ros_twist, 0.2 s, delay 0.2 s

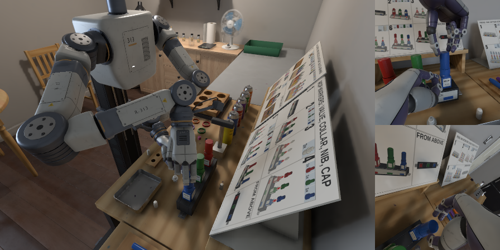R 521 -318 166, 0 0 -100, 50 -87 0, 36, tips 15 21 124, 24 72 125, 6 72 125, -10 40 66, -22 39 60. L 438 -278 72, 33 -58 -75, -94 -10 -33, 0, tips 33 -78 95, 29 -106 124, 5 -40 64, -9 -38 59, -22 -37 55. Base. Camera 684 -635 601, -37 71 -60, 89 46 -1

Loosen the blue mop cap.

right_twist: {linear: {x: 0.000, y: -0.004, z: -0.021}, angular: {x: 0.00, y: 0.00, z: 0.00}}
right_gripper: {position: 0.036}
right_thumb: {thumb_x: 0.000, thumb_y: 0.000, thumb_z: 0.000}
right_index: {index_x: 0.000, index_y: 0.000, index_z: 0.000}
right_middle: {middle_x: 0.000, middle_y: 0.000, middle_z: 0.000}
right_ring: {ring_x: 0.000, ring_y: 0.000, ring_z: 0.000}
right_little: {little_x: 0.000, little_y: 0.000, little_z: 0.000}
left_twist: {linear: {x: 0.009, y: -0.017, z: 0.000}, angular: {x: 0.00, y: 0.00, z: 0.00}}
left_gripper: {position: 0.000}
left_thumb: {thumb_x: 0.000, thumb_y: 0.000, thumb_z: 0.000}
left_index: {index_x: 0.000, index_y: 0.000, index_z: 0.000}
left_middle: {middle_x: 0.000, middle_y: 0.000, middle_z: 0.000}
left_ring: {ring_x: 0.000, ring_y: 0.000, ring_z: 0.000}
left_little: {little_x: 0.000, little_y: 0.000, little_z: 0.000}
cmd_vel: {linear: {x: 0.000, y: 0.000}, angular: {z: 0.00}}
